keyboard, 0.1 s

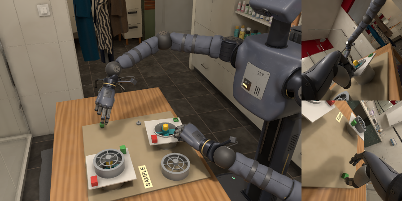R -218 682 973, -27 96 0, -2 -1 -100, 48, tips 15 16 124, 24 78 125, 7 78 125, -10 40 66, -21 39 59. L 104 666 815, -51 64 57, 43 77 -48, 0, tips 21 -44 80, 18 -45 124, 6 -44 74, -10 -40 66, -22 -39 60. Base. Camera 757, -1 52 85, 100 2 0

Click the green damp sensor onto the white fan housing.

R> a7 f4 w2 q1 j1
